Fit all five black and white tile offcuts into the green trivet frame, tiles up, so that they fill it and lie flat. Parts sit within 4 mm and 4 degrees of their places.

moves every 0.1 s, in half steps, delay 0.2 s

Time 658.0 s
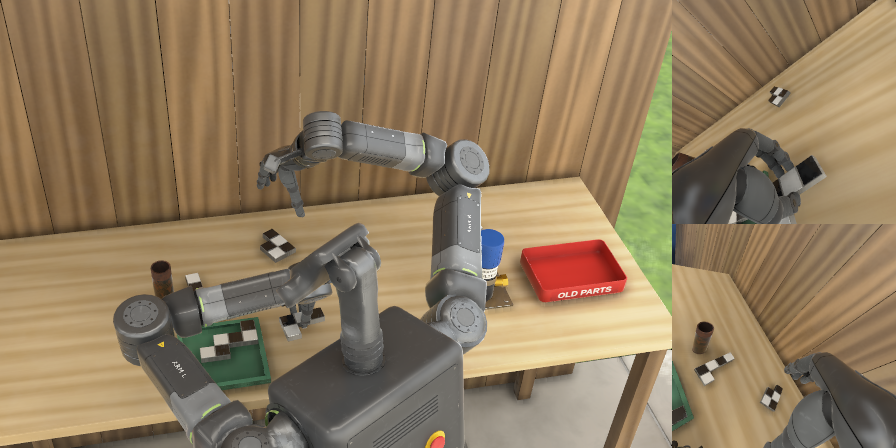C540 R479781606500600500434500575096t515488623i521606624m504606625r487607622l472604602e564765609 L489835578500600500531500405024t516474624i524435626m506435625r490458556l478458551e424791524

L486502488500524500500
L482502484500534500500
L480502483500538500500
L480500480501540498500
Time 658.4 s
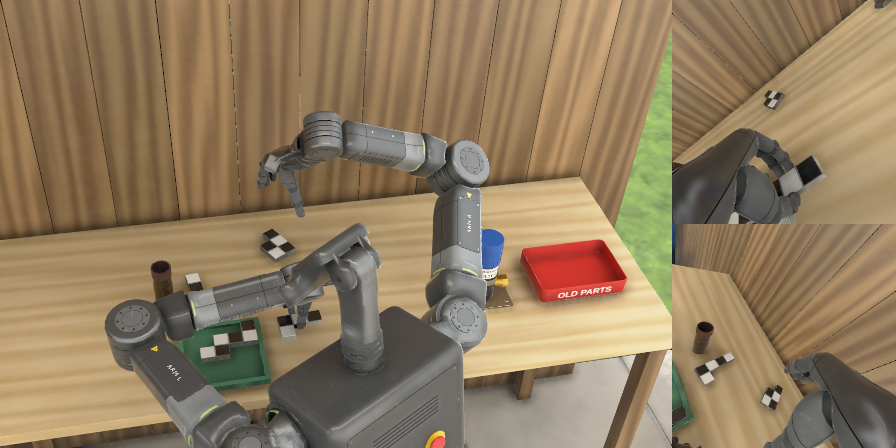C540 R479781606500600500434500575096t515488623i521606624m504606625r487607622l472604602e564765609 L487835577500600500518500402024t516474624i524435626m506435625r490458556l478458551e419792520

L480500480501542498500
L479500482500542500500
L480500483500542500500e465502457
L480502483500542500500e467502459
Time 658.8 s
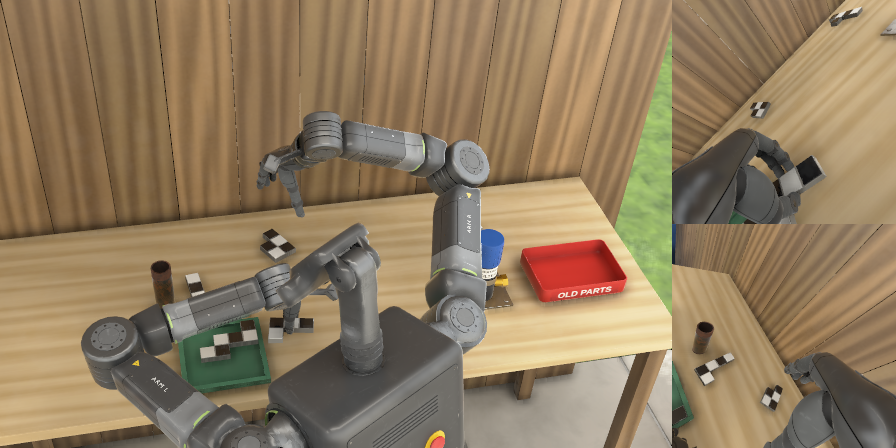C540 R479781606500600500434500575096t515488623i521606624m504606625r487607622l472604602e564766609 L482835573500600500487500401024t516474624i524435626m506435625r490458556l478458551e411795512

L480502483500542500500e470504458
L479502482500542500500e473508461
L479500482501540498500e477506462
L479504482500540500500
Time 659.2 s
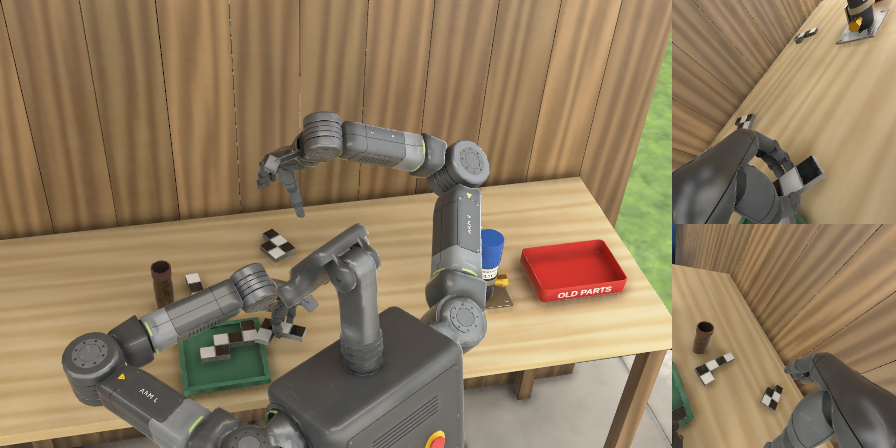C540 R479781606500600500434500575096t515488623i521606624m504606625r487607622l472604602e564765609 L479835570500600500461500408024t516474624i524435626m506435625r490458556l478458551e405796504

L479502482500542500500
L480504483500542500500
L480504483500542500500
L480506483500542500500
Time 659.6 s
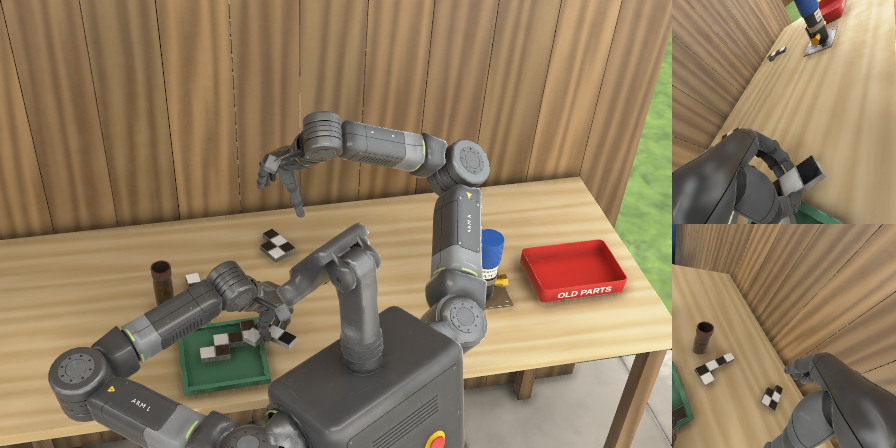C540 R479781606500600500434500575096t515488623i521606624m504606625r487607622l472604602e564765609 L475835568500600500440500420024t516474624i524435626m506435625r490458556l478458551e401798498

L479504482500542500500
L480506483500542500500
L480508483500542500500
L480510483500542500500
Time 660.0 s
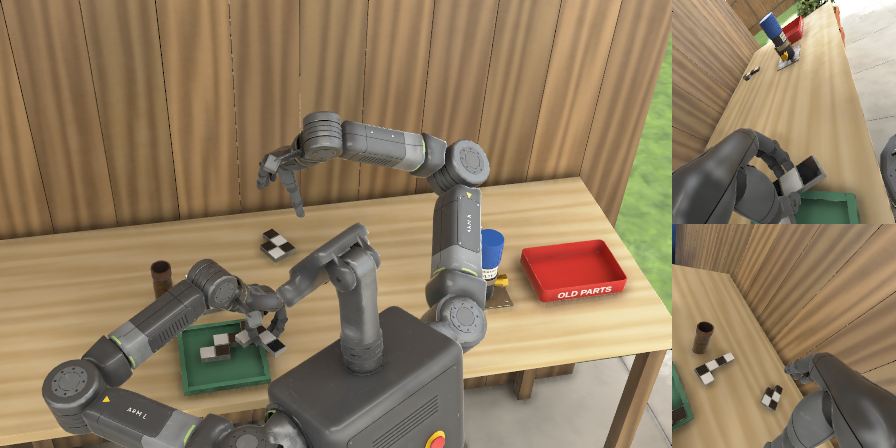C540 R479781606500600500434500575096t515488623i521606624m504606625r487607622l472604602e564765609 L471836565500600500420500439024t516474624i524435626m506435625r490458556l478458551e400801495

L480510483500542500500
L483512486502540501500
L486514488502536501500
L489512491500528500500e502502507
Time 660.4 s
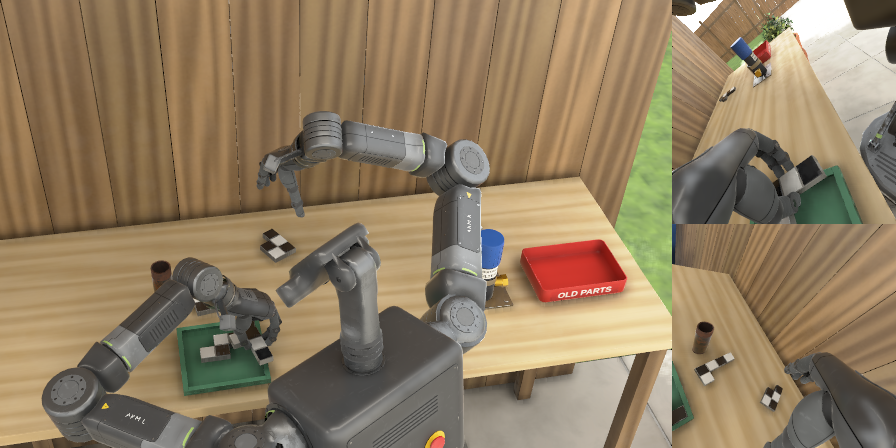C540 R479781606500600500434500575096t515488623i521606624m504606625r487607622l472604602e564765609 L467838562500600500406501466024t516474624i524435626m506435625r490458556l478458551e400805494

L494512492500522500500
L497512495500514500500
L498512496499508502500
L498510496
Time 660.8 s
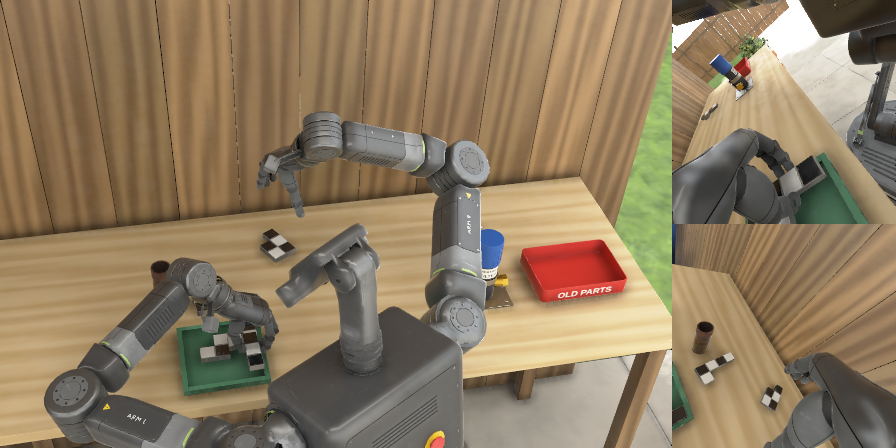C540 R479781606500600500434500575096t515488623i521606624m504606625r487607622l472604602e564766609 L466840561501600500402501478024t516474624i524435626m506435625r490458556l478458551e401806495

hold
Lt501483496i498509497m500509496r500499500
L501500498503500500500
hold
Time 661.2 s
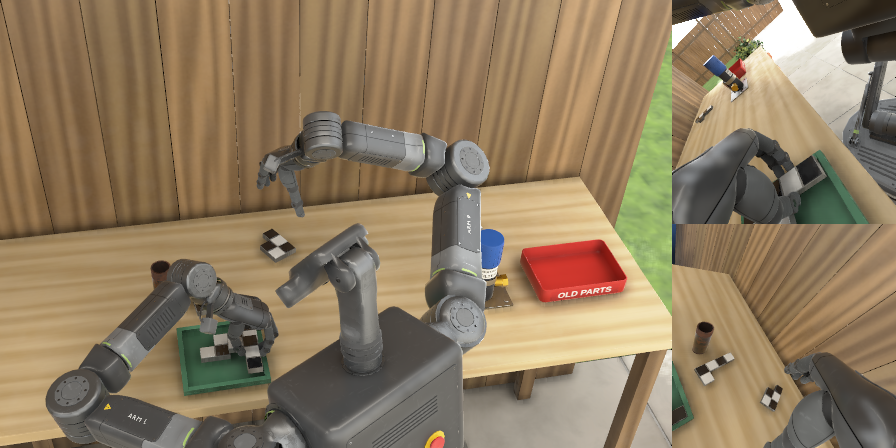C540 R479781606500600500434500575096t515488623i521606624m504606625r487607622l472604602e564766609 L466841561500600499402500480024t515474624i523435625m506436625r490458556l478458551e401807495

hold
L501502498
L504502501499500502500
L506504502
L504504501
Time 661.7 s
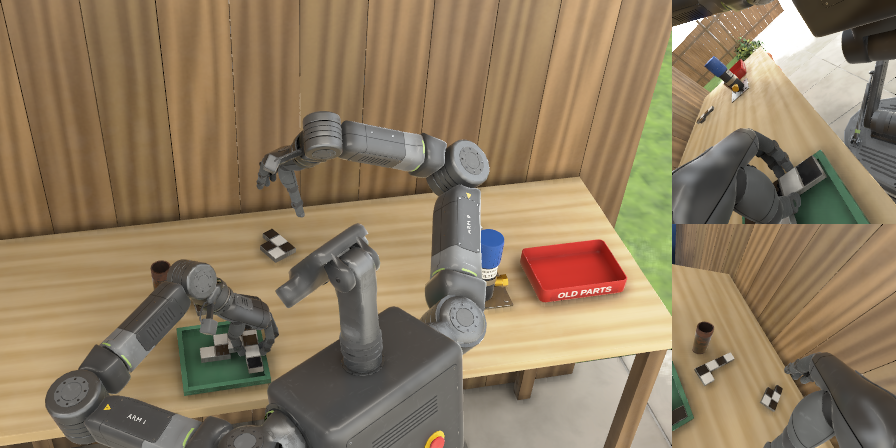C540 R479781606500600500434500575096t515488623i521606624m504606625r487607622l472604602e564766609 L466841561500600501402500480024t515475625i523436625m506436625r490457556l478458551e401807496

L501506498
L500506497
L500508497
L500510497
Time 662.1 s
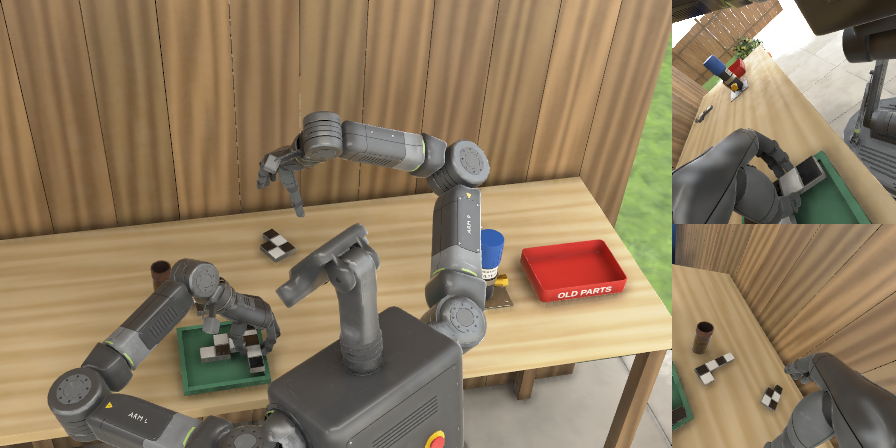C540 R479781606500600500434500575096t515488623i521606624m504606625r487607622l472604602e564766609 L467842562500600500402500480024t515475625i523436625m506436625r490457556l478458551e401807496

L500512497
L500512497
L500510497
L498508499
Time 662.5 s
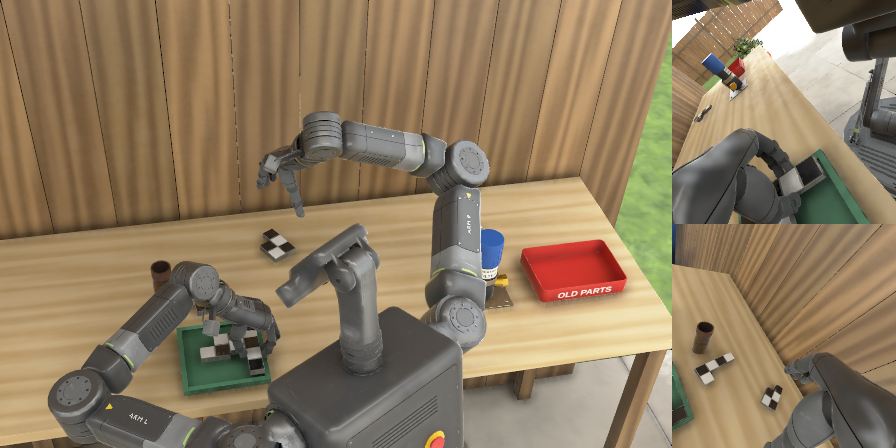C540 R479781606500600500434500575096t515488623i521606624m504606625r487607622l472604602e564766609 L467844562500600500402500480024t515475625i523436625m506436625r490457556l478458551e401808496

hold
hold
hold
hold
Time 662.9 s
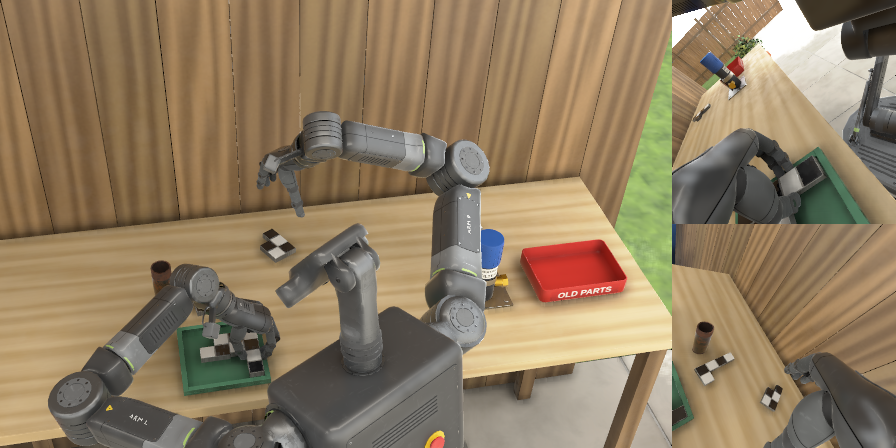C540 R479781606500600500434500575096t515488623i521606624m504606625r487607622l472604602e564766609 L467845562500600500402500480024t515475625i523436625m506436625r490457556l478458551e401809496

Rr500499500
Ri501500500m501500500r500480501l501492504
Ri502500500m502500500r501448487l503463506 Lt500482495m500507497
Ri502500500r502438457l507439486
Rr502461448l506448460
Rr502488463l504476456
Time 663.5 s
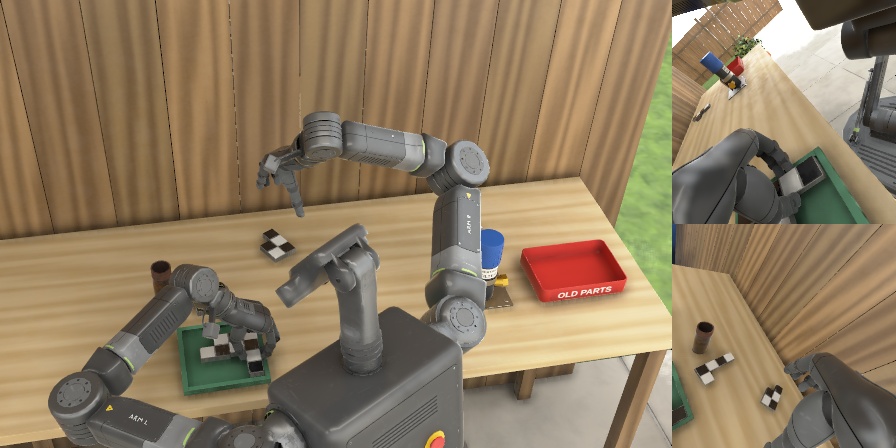C540 R479781606500600500434500575096t515488623i523605624m505606625r488565615l474577609e564766609 L467845562500600500402500480024t515475625i523436625m506436625r490457556l478458551e401809496

Rr501499488l500497472
Rr500500498l500500492
Rt500502501i500494501m500497500r500500497l500501496 Lt501487497i500506498m500506498
Rt500508501i500489501m500492500 Lt500495499i500502499m500502499
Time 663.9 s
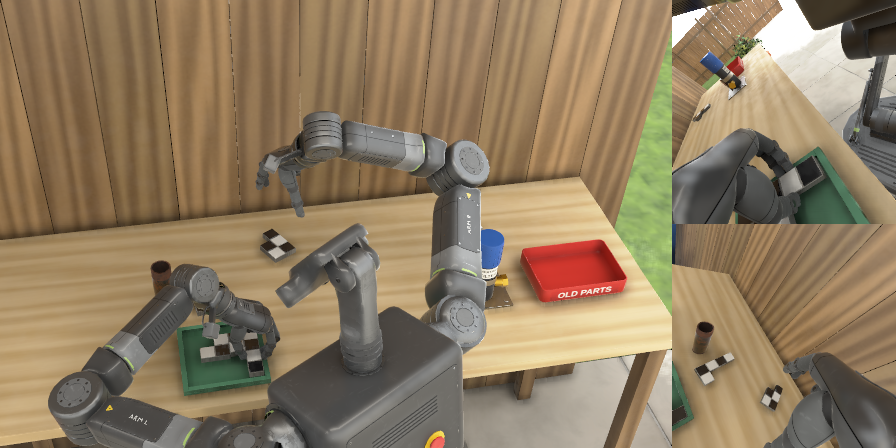C540 R479781606500600500434500575096t515488623i523606624m506606625r490540569l479539562e564766609 L467845562500600500402500480024t515475624i523436625m506436625r490457556l478458551e401809496

Rt500511501i501486500m500488500 Lt500501500i500499500m500499500
Rt500513501i501488500m500488500 Lt500501500i499499500m500499500
Rt500512500i500488500m500488500 Lt500502500i499498500m500498500
Rt500512500i500494500m500488500 Lt500502500i500498500m500498500
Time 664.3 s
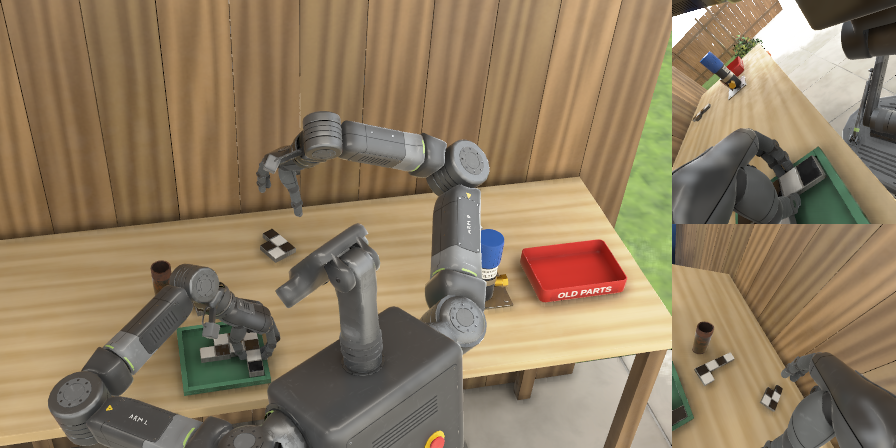C540 R479781606500600500434500575081t515497624i524591625m506596625r490540566l478539560e564766609 L467845562500600500402500480027t515476625i523434625m507434625r490457556l478458551e401809496

Rt500505500i500495500m501494500 Lt500504500i500494500m500494500r500501501l500501501
Rt500504500m501495500 L501502498t500502500i501495500r500502504
Rt499500500i500499500m500499500 Lr500501503l501502505
Rt500509499i499496499m500495499r500500498l500500499 Lr500501507l501501504
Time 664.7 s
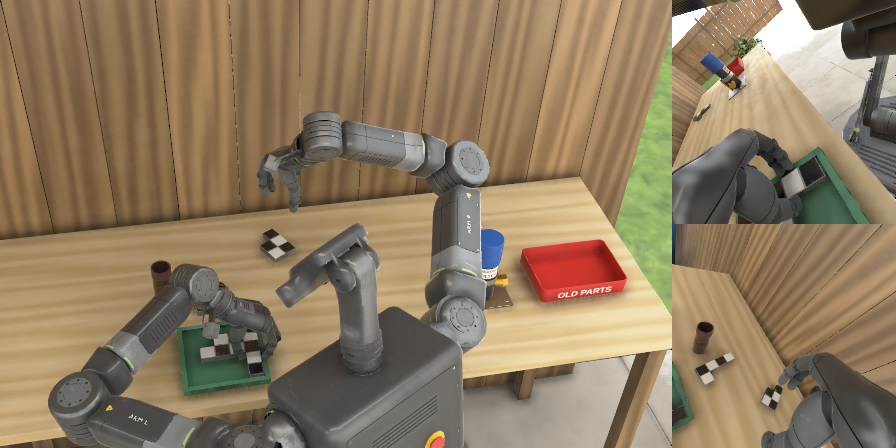C540 R479781606500600500434500575058t515509625i524582625m507584625r490540566l478539560e564766609 L467845562500600500402500480036t515480625i523429625m507429625r490458558l478459552e401809496

Rt500501500i500499500m500498500r500500499l501500500 Li500499500r500501505
Rt500505500i500497500m500496500 Lr500501505l501501503
R501502498t500499500i500501500m500501500r500500501 L500500497r500500502
R507504501500504500500i500501500m500501500 L498492496r500500502l500501502
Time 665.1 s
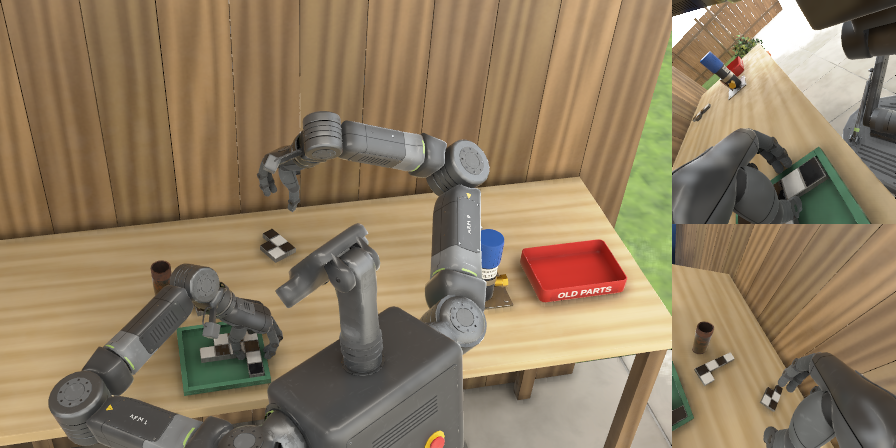C540 R479781606500600500434500575051t515513624i524580625m506580625r490540565l479539559e564766609 L467845562500600500402500480037t515480625i523428625m507428625r490460564l479461556e401809496

R518508507500508500500 L495480496l500500502
R533516517500518500500 L484464491500494500500
R549524529500526500500 L470454485500484500500
R565534537500534500500 L451452477500472500500
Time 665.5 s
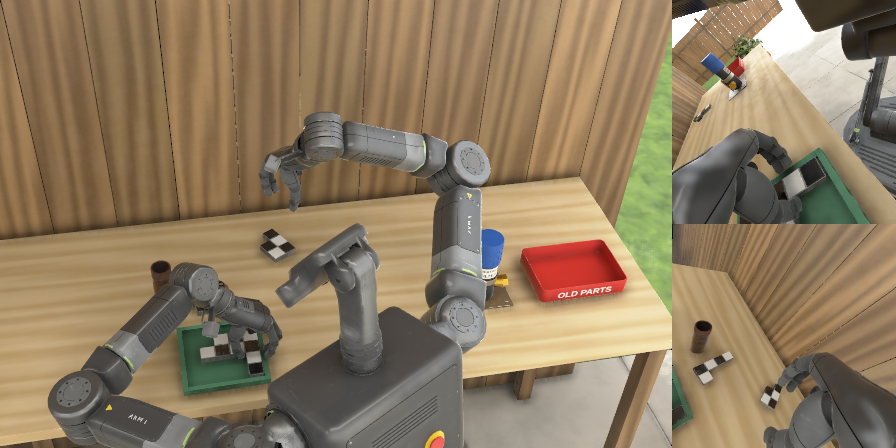C540 R481782607500600500437500577052t515513624i524580625m506581625r490540566l479539559e567767609 L466843561500600500402500480037t515480625i523427625m507428625r490460566l479461559e401807495

R576538544500538500500 L435460471500464500500e469470429
R580540548501540498500 L424472466500460500500e468476417
R582540549501542498500 L421480464500458500500e472480410
R582542549501542498500 L419488462500458500500e477488410
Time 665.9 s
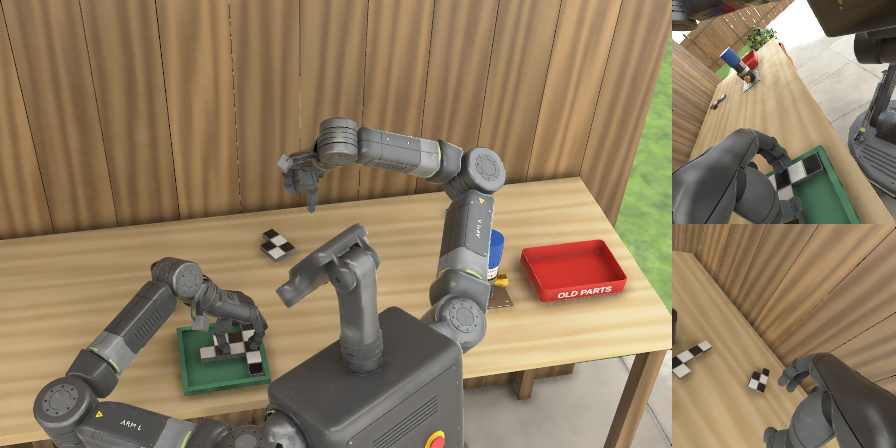C540 R495789617500600500459500591052t515513624i524580625m506581625r490540566l479539559e577772608 L455833557500600500409500459037t515480625i523427625m507428625r490460566l479461559e395802483

R580540548500542500500 L419486465500460500500e483488412
R580542548500542500500 L418490464500460500500e488490416
R582540549500542500500 L419490465500460500500e492490417
R582540549501542498500 L418490464500458500500e496488418
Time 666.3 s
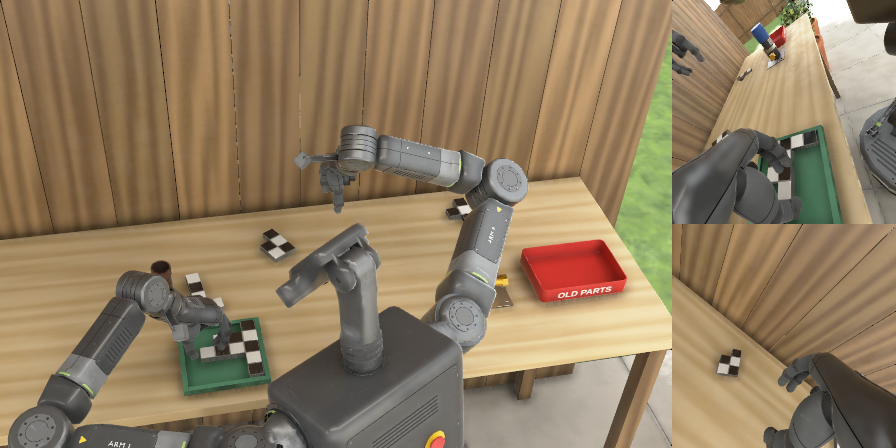C540 R509796625500600500482500598052t515513624i524580625m506581625r490540566l479539559e588778606 L441831551500600500422500438037t515480625i523427625m507428625r490460566l479461559e392800466

R582538549501542498500 L419490462500458500500
R580542548501542498500 L419492462500460500500
R582540549500542500500 L418490464500460500500
R582540549500542500500 L419490465500460500500
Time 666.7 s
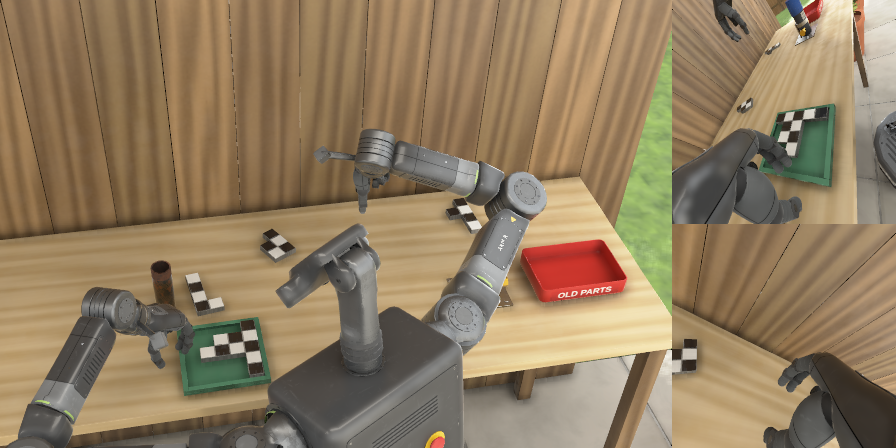C540 R524803635500600500510500600052t515513624i524580625m506581625r490540566l479539559e597783603 L425829544500600500442500419037t515480625i523427625m507428625r490460566l479461559e392799451

R583542550500542500500 L421490464500458500500
R582542549501542498500 L426492466500462500500
R582540549501542498500 L432492468500466500500
R582540549501544498500 L443494475499470502500
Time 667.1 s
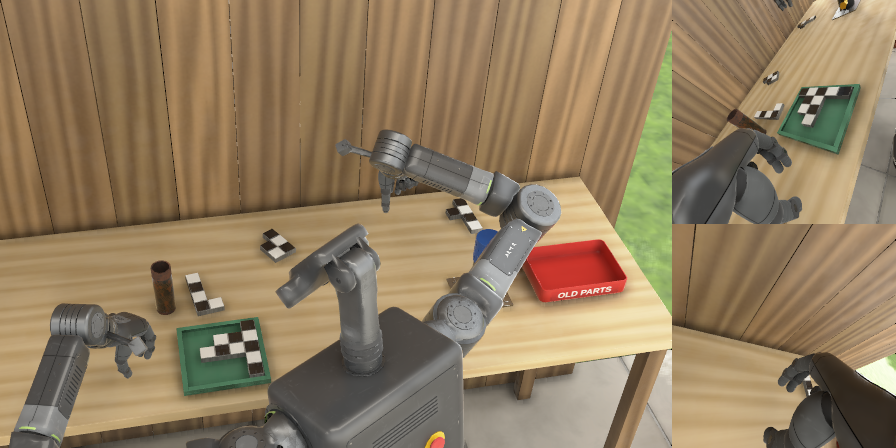C540 R540811645499600499537501593052t515513624i524580625m506581625r490540566l479539559e604788600 L410826537500600500465501406037t515480625i523427625m507428625r490460566l479461559e394798439

R579540549500542500500 L456494481499478502500
R582542549500542500500e516506490 L468496486500486500500
R582542549500542500500e511504493 L478498489
R582540549503542500500e507504495 L490500494500498500500
